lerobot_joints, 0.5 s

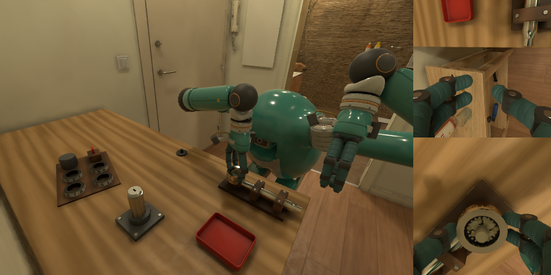R joints 137 26 -65 80 102 -104 -151, 458 105 64, -1 1 -100, -53 -85 0, 51, tips 0 -36 145, 12 32 146, -12 33 147. L joints 111 100 -28 119 -79 112 -126, 451 344 176, 42 11 -90, -90 -5 -43, 22, tips 0 20 145, 12 -19 146, -12 -19 146. Torso joints 281. Base. Camera 851 390 430, -60 -65 -46, -74 67 2
{"right_j1.pos": 136.6, "right_j2.pos": 25.9, "right_j3.pos": -64.7, "right_j4.pos": 80.1, "right_j5.pos": 101.6, "right_j6.pos": -104.0, "right_j7.pos": -151.3, "right_grip.pos": 41, "right_thumb_x.pos": 0.0, "right_thumb_y.pos": -35.8, "right_thumb_z.pos": 145.0, "right_index_x.pos": 11.5, "right_index_y.pos": 31.9, "right_index_z.pos": 146.5, "right_middle_x.pos": -11.5, "right_middle_y.pos": 33.1, "right_middle_z.pos": 146.9, "left_j1.pos": 110.8, "left_j2.pos": 100.1, "left_j3.pos": -28.1, "left_j4.pos": 119.3, "left_j5.pos": -79.4, "left_j6.pos": 111.7, "left_j7.pos": -125.6, "left_grip.pos": 18, "left_thumb_x.pos": 0.0, "left_thumb_y.pos": 20.1, "left_thumb_z.pos": 145.3, "left_index_x.pos": 11.5, "left_index_y.pos": -19.2, "left_index_z.pos": 146.4, "left_middle_x.pos": -11.5, "left_middle_y.pos": -19.2, "left_middle_z.pos": 146.4, "t1.pos": 280.8, "forward.pos": 0.0, "left.pos": 0.0, "turn_left.pos": 0.0}

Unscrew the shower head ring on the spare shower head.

{"right_j1.pos": 136.5, "right_j2.pos": 26.0, "right_j3.pos": -64.5, "right_j4.pos": 80.1, "right_j5.pos": 101.2, "right_j6.pos": -104.0, "right_j7.pos": -152.4, "right_grip.pos": 46, "right_thumb_x.pos": 0.0, "right_thumb_y.pos": -40.2, "right_thumb_z.pos": 145.3, "right_index_x.pos": 11.5, "right_index_y.pos": 35.9, "right_index_z.pos": 146.5, "right_middle_x.pos": -11.5, "right_middle_y.pos": 37.0, "right_middle_z.pos": 146.9, "left_j1.pos": 110.8, "left_j2.pos": 100.0, "left_j3.pos": -28.1, "left_j4.pos": 119.3, "left_j5.pos": -79.4, "left_j6.pos": 111.7, "left_j7.pos": -125.6, "left_grip.pos": 17, "left_thumb_x.pos": 0.0, "left_thumb_y.pos": 20.1, "left_thumb_z.pos": 146.0, "left_index_x.pos": 11.5, "left_index_y.pos": -19.0, "left_index_z.pos": 147.1, "left_middle_x.pos": -11.5, "left_middle_y.pos": -19.0, "left_middle_z.pos": 147.1, "t1.pos": 280.9, "forward.pos": -0.1, "left.pos": 0.0, "turn_left.pos": 0.0}
